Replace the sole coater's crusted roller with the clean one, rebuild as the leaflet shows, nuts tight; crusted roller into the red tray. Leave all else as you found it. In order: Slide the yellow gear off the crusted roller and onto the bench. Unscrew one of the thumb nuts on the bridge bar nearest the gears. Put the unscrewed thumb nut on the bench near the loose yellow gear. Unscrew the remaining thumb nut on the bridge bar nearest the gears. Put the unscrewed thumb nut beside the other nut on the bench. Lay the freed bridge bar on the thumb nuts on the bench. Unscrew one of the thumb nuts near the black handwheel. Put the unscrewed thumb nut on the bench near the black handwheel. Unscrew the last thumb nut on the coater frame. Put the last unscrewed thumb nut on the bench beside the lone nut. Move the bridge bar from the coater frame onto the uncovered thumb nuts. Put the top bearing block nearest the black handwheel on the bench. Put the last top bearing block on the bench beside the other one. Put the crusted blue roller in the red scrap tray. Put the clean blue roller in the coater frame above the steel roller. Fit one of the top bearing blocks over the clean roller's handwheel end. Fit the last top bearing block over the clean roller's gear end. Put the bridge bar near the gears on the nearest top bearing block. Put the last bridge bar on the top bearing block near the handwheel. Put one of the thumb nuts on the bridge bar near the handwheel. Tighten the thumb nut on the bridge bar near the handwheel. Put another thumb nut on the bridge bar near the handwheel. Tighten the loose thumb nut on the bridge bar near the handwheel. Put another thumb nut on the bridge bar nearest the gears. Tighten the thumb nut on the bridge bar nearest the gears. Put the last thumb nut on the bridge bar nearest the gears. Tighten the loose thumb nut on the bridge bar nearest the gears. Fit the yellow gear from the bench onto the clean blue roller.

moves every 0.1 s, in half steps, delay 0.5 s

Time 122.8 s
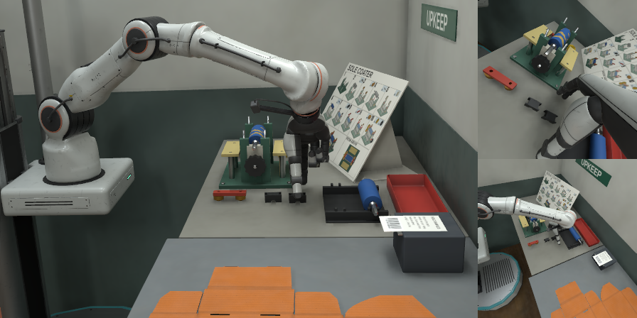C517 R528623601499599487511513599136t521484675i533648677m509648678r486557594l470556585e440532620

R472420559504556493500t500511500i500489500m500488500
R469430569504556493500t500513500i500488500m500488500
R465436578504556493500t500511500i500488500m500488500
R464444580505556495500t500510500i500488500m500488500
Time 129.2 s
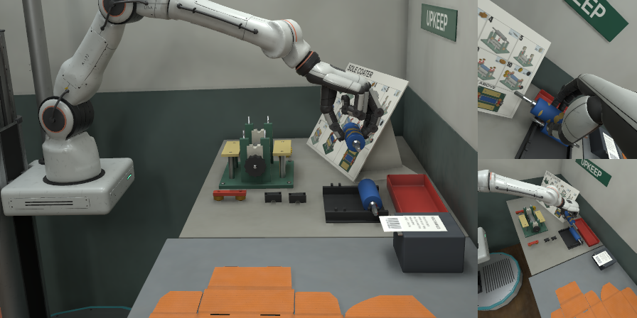C517 R565594605516599498598484490037t522538676i534595678m509596677r485561579l469560572e424510637

R546538465497502490500
R526528483
R509510495
hold
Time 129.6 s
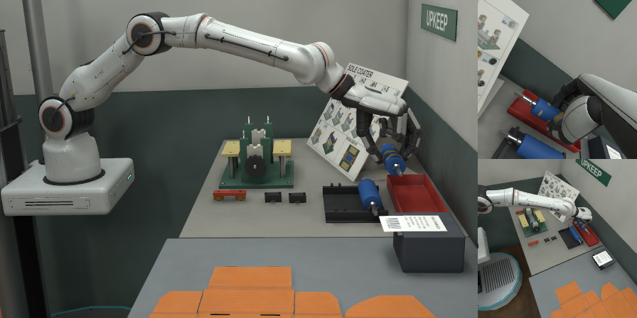C517 R585604589521598498597479490037t522538676i534595678m509596677r485561579l469560572e441529627

R499494502499500496500
hold
hold
hold
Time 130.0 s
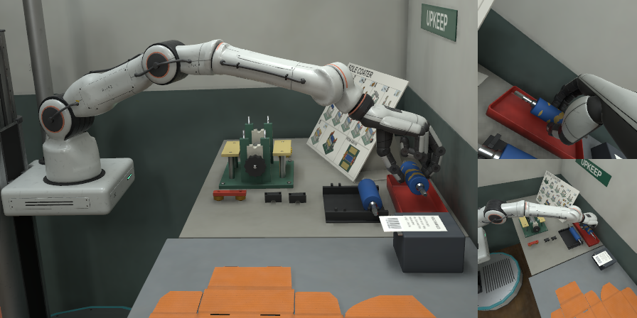C517 R594612582524597497596475490037t522538676i534595678m509596677r485561579l469560572e450547621

hold
hold
R499494502
hold
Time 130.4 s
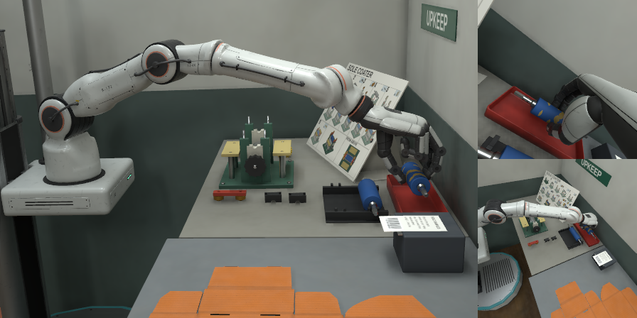C517 R594612582526596497596474490037t522538676i534595678m509596677r485561579l469560572e450546621

hold
R496494501
hold
R498498501
R502504501500502500500t504535488m499484494
R504510501
R505512503502502499500
R504514501
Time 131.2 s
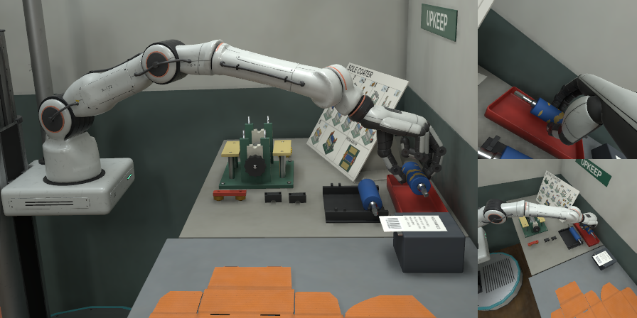C517 R594612582526596497596474490037t522538676i534595678m509596677r485561579l469560572e450546622

R502516501500502500500
R501518502
R499520502
R498522501t502518495i499491498m500492497
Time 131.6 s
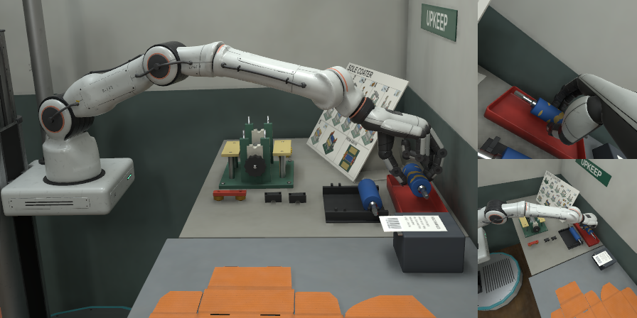C517 R595614582526597497596474489037t522538676i534595678m509596677r485561579l469560572e450548622

R498520501t499500500i500499500m500499500
R498512501t500499500i500501500m500501500
Rt500499500i500502500m500502500
Rt500499500i500503500m500503500
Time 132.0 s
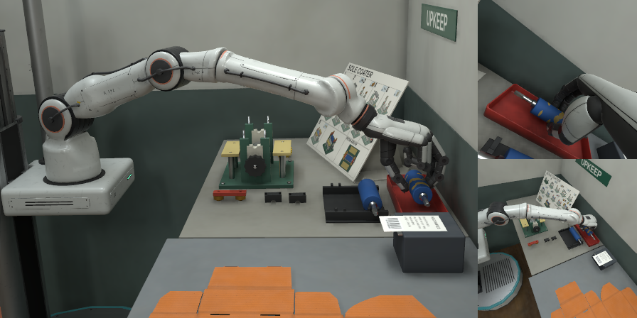C517 R596619583525597497596474488037t522538676i534595678m509596677r485561579l469560572e452551622

Rt500498500i500503500m500503500
Rt500497500m500501500r500499502l500500503
Rm500501500r500497509l501497507
Rl500498504
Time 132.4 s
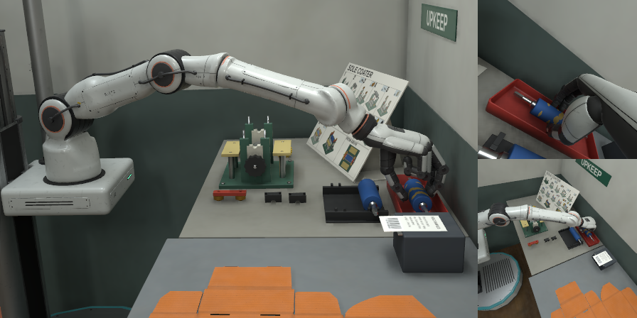C517 R596624583526597497596474488040t521535677i534596678m509596678r485561579l469560572e452552621

R496498501l500499502
R496488501r500500503l501500502
R498476501t500498500l501499503
R498464501l501499503
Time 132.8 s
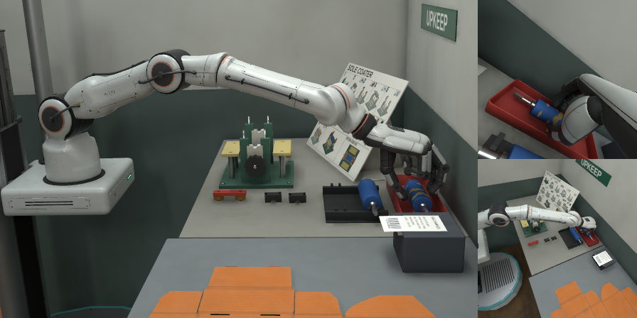C517 R596623583526597497596474488044t522534677i534599678m509600678r485561580l469560573e452552621

R492458500501500502500t500497500i500503500m500503500r500499502l501499503
R470454504501500510500t500497500i500504500m500504500r500500503
R446460506500500516500t500497500r500500503l500500502
R420470509501498520500r500500502l500500502
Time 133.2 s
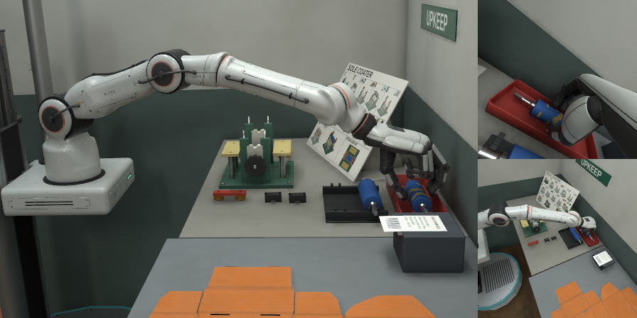C517 R596623583526597497596474488045t522533676i534600678m509600678r486558588l469557578e452552621

R406486511502496524500
R412502511503498526500
R428514509502498524500
R454522506502498516500
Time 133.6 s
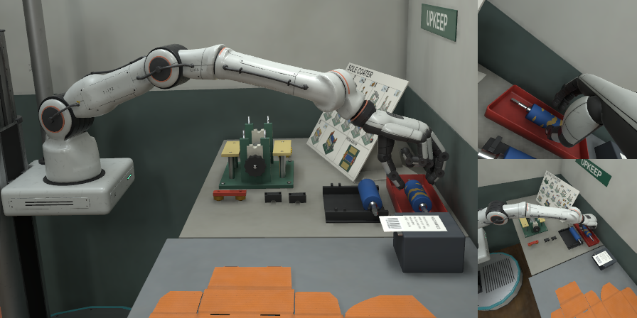C517 R593615583523597497597477488051t521530676i534602678m509603678r486557591l470556582e450548622

R480522503
R495514503
hold
R498498501501500502500
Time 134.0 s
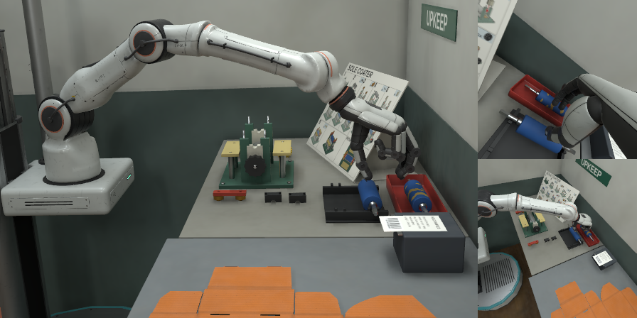C517 R575612585508600498599492489054t521529676i534604678m509604678r486557593l469556584e442533624

hold
hold
R501504502
R501514504
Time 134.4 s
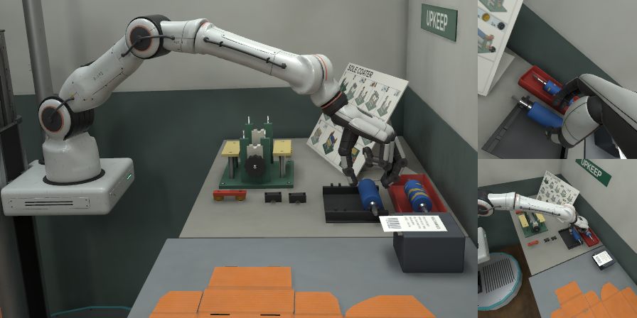C517 R569616585501600499599499489054t521529676i534604678m509604678r486557593l469556584e441531624

R501526504
R499528502
R498526501
R498518501
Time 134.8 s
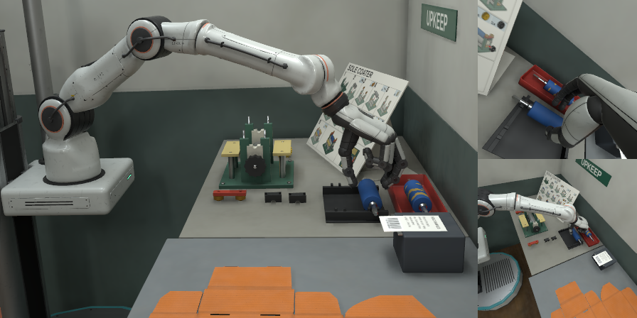C517 R569616585500600500599500489054t521529676i534604678m509604678r486557593l469556584e441532624

R498508501
hold
Rm500502501
Rt500503500i500498500m500499501
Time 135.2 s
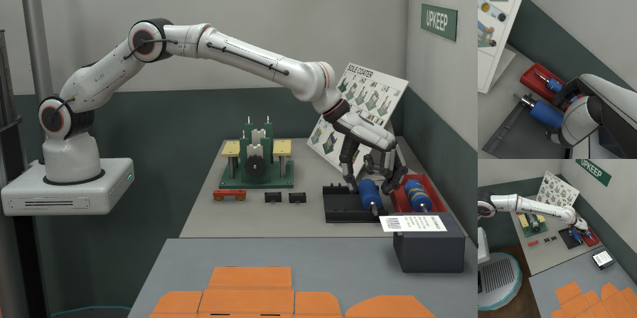C517 R569621586500600500599500489054t521529676i534604678m509604678r486557593l469556584e443533624

Rt500508500i500492500m500493501
Rt500503500i500496500m500498500
Rt501509499i499496500m500496499r500500499l501500499
Rt502521495i498492498m500491497r500500496l501500497
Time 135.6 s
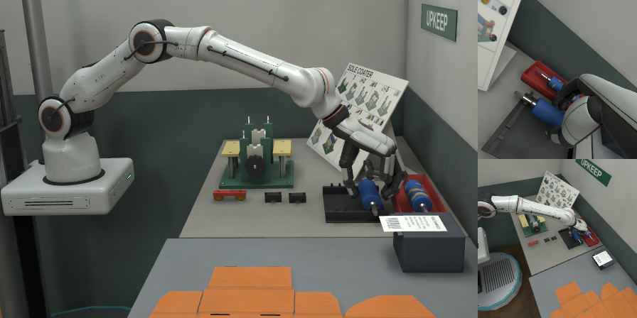C517 R569624586501600499599499489053t521529676i534604678m509603677r486557593l469556584e443534624

Rt503533490i498485496m499485495l501501496
Rt503534489i498485496m499485495r500500496l501501496
Rt503535489i499484496m499484495r500500496l501501497
Rr500501496l501501497
Rr500501496l500501497
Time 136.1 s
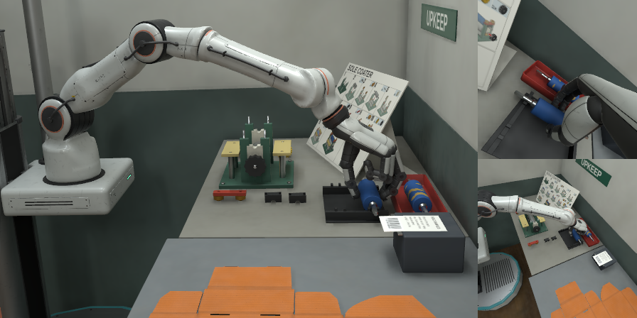C517 R569624586501600499599499489043t521534676i534598678m509599677r486557593l470556584e443534624

Rr500501496l500501497
hold
Rr500501496l500501497
R498496501
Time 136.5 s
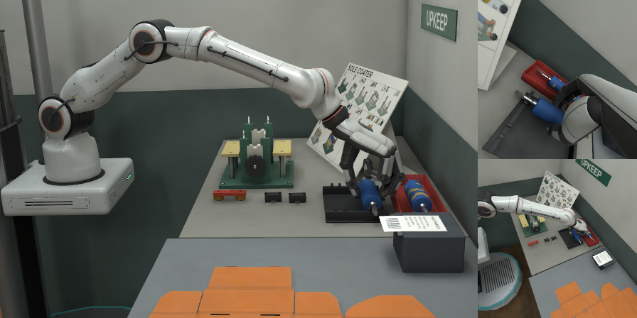C517 R569624586501600500599499489037t521538676i533596677m509596677r486557588l470557579e443534623

R498486501
R497472503m499484494r499502498l500500499
R489456511
R476446525
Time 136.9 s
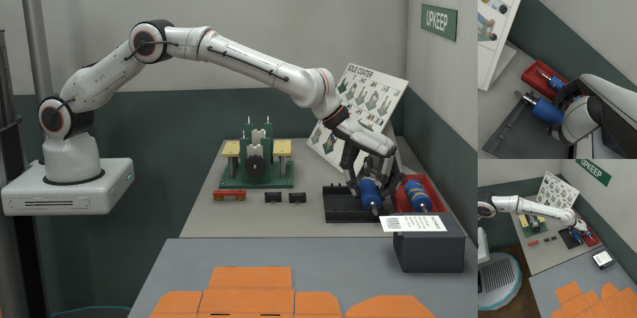C517 R569624586500600500599500489037t521537676i534596677m509596677r486558584l470558575e443534624

R457438547
R441434564
R432434572
R430436577
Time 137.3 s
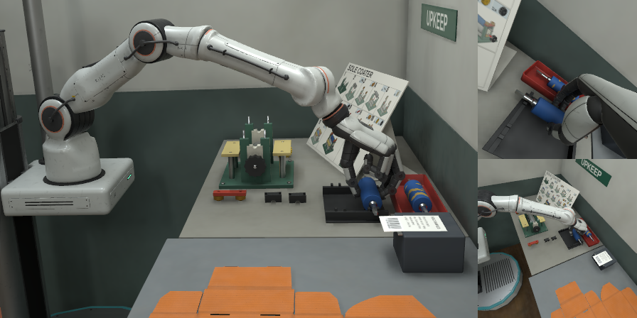C517 R569622586500600500599500489037t522538676i534596678m509596678r486559580l469559573e442533624

R426436580
R426440578
R424444580501498504500
R425448582
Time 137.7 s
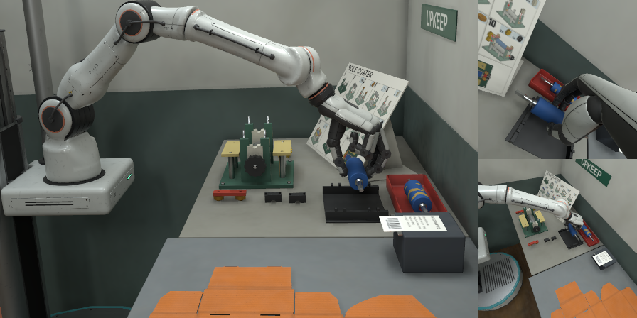C517 R561610595501600500599499489037t522538676i534596678m509596677r486560580l469559572e433519630

R423450583
R421452583
R420460586
R420466586
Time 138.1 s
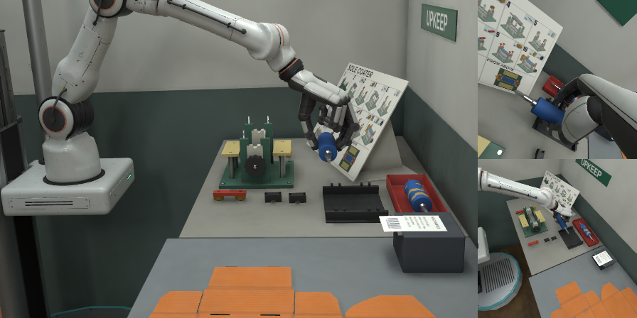C517 R545598612502600499599498489037t522538676i534596678m509596677r486560580l469559572e415505640

R422480585
R422496585
R434524570
R451548548
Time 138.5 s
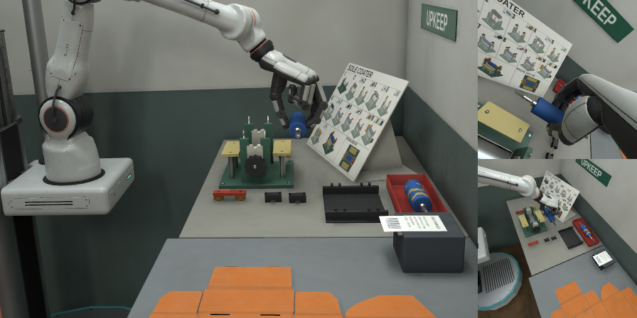C517 R529588630502600499599498489037t522538676i534596678m509596677r486560580l469559572e396497648

R474550526
R492534508
R501514502
hold
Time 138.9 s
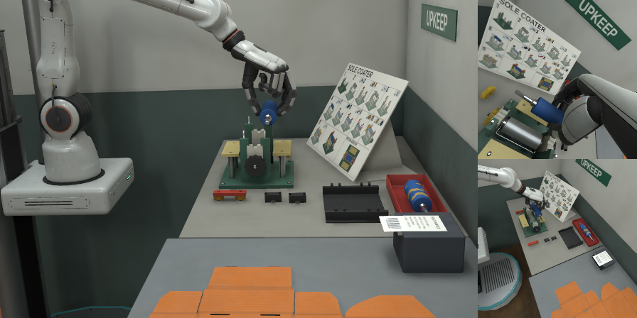C517 R511584649502600499599498489037t522538676i534596678m509596677r486560580l469559572e377494652

R498496499500500500500
hold
hold
hold
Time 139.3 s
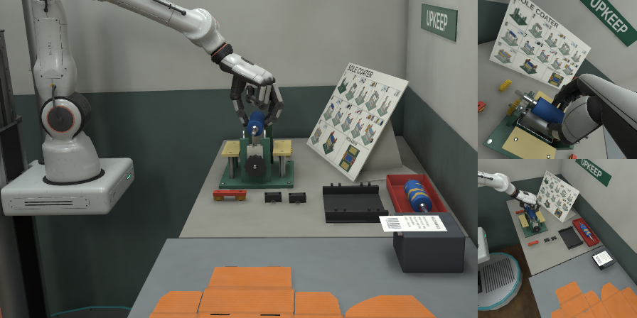C517 R505594656501600499599499490037t522538676i534596678m509596677r486560580l469559572e374494653

hold
R499496498
hold
R499498498
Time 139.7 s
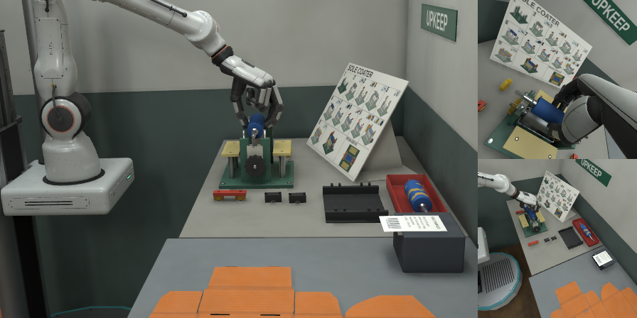C517 R505594656500600500599500490037t522538676i534596678m509596677r486560580l469559572e374494653

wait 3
R498506499
R496516499
R496522501498500501500
R498522501t502526493i498488497m500487495
R500522500t501509498i499496499m500496498
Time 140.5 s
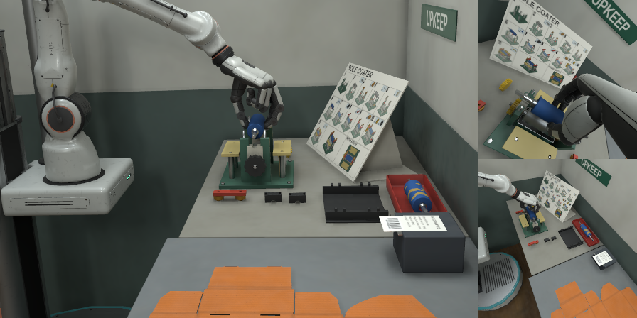C517 R505595655500600500599500490037t522538676i534596678m509596677r486560580l469559572e375494653

R499518498t500499500i500501500m500501500
R498508499t500499500
Rt500499500i500502500m500502500
R498496499t500498500i500502500m500502500
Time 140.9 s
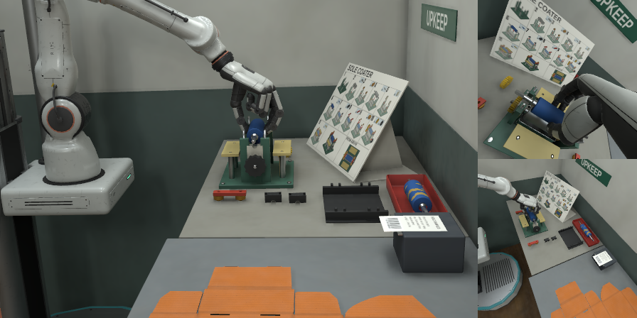C517 R505599656500600499599500490037t522538676i534596678m509596677r486560580l469559572e376494653

Rt500494500i500505500m500505500r500499502l500499502
Rt500494500i500506500m500505500r501496504l500499504
Ri500503500r500498508l501498504
R498488499i500501500r500499506l501498508
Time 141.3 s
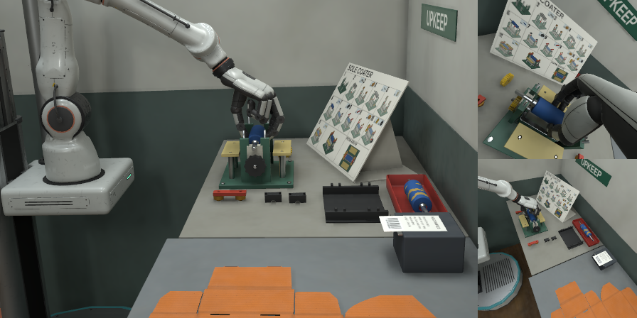C517 R505603656500600499599500490041t522535676i534598678m509598678r486560580l469559572e378494653

R499474498t500503500i500498500m500498500r500500510l501498509
R500456492500492500500t500509500i500493500m500492500
R500446484500482500500t500502500i500497500m500497500
R503448472502476499500t500508499i500496499m500497499r500500499l501500499
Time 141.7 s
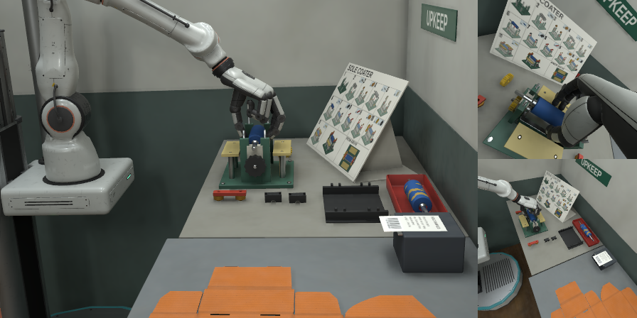C517 R505602655500600499599500490052t521530676i533604678m509604678r486558583l468558575e378494653

R505462464502474501500t500499500i500499500m500499500r499500500l501500500
R506468459501472502500t500503500i500496500m500496500
R504468460501470502500t500501501r500500501
R504474453500468500500t500503500i500496500m500496500
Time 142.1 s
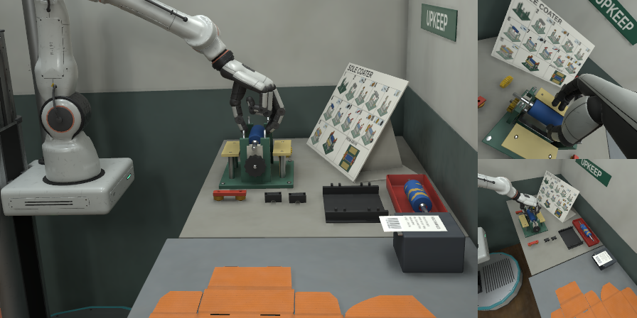C517 R505596654500600498600500494043t522535676i533600678m509599678r486557594l469556585e376494653

R507486442502464499500t500504500i500498500
R508494436502464499500t501518495i499492498m500491497r500501497l500500497
R508500431500462500500t500501500i500499500m500499500r499500500l500500499
R511516425501454502500t500506498i500497499m500497499r500500499l500500499
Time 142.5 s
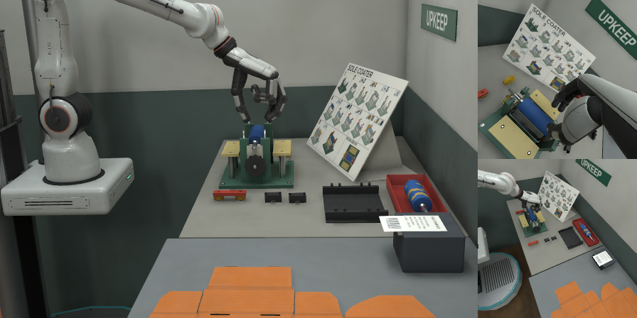C517 R506587647500600499599500514039t522537676i533597678m509597678r485557594l470556585e375494652

R511532418501450502500t499491503i501503502m500504502r500500502l500500502
R510550414501444502500i500502501
R509564417501440502500i500502501r500500501
R510582423501436502500t500498500
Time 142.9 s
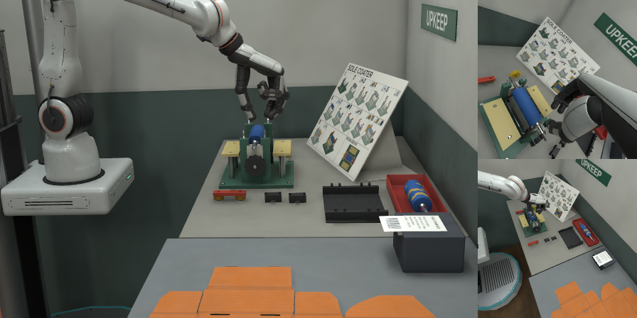C517 R508584634501600499591499541021t522548674i533590677m509590676r486557592l470556583e383494650

R509594433499434502500
R505600449499438502500
R502594468499444502500
R500578484499458502500
